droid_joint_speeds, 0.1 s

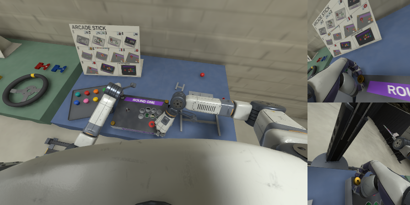R joints 41 40 -81 112 82 -69 -74, 275 -70 78, 1 0 -100, -73 68 -1, 24, tips 15 28 125, 24 66 126, 6 67 126, -10 40 64, -22 39 57. L joints 10 17 -25 102 -6 -78 47, 530 193 79, 0 -1 -100, -94 -34 1, 25, tips 15 -27 124, 23 -66 125, 6 -67 125, -10 -39 65, -21 -39 59. Torso joints 775. Base. Head -3 62. Camera 114 -3 728, 47 -2 -88, -5 -100 0

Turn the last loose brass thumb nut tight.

[0.00, 0.00, -0.01, 0.01, 0.00, -0.04, -0.09, 0.96, 0.001, 0.010, 0.001, 0.000, -0.010, 0.001, 0.000, 0.020, 0.001, 0.000, 0.000, 0.000, 0.000, 0.000, 0.000, 0.07, 0.08, -0.13, -0.02, -0.01, -0.09, 0.25, 0.82, 0.000, 0.000, 0.000, 0.000, 0.000, 0.000, 0.000, 0.000, 0.000, 0.000, 0.000, 0.000, 0.000, 0.000, 0.000, 0.003, 0.000, 0.000, 0.00, 0.00, 0.00]
